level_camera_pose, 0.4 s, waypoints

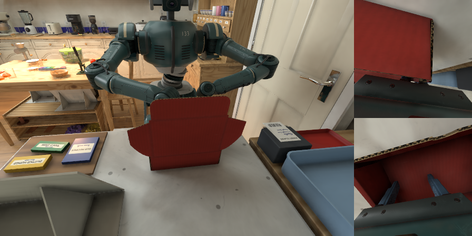R -27 433 454, 0 100 -1, 99 0 12, 75. L 136 411 457, 11 71 -69, 99 -2 14, 10. Base. Camera 448, 0 54 84, 100 -1 0
R493608363500600499599500512075 L534603364511571431599498514010 B500500500

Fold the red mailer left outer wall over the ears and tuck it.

R493613364500600498599500512075 L534609364512571431599497514007
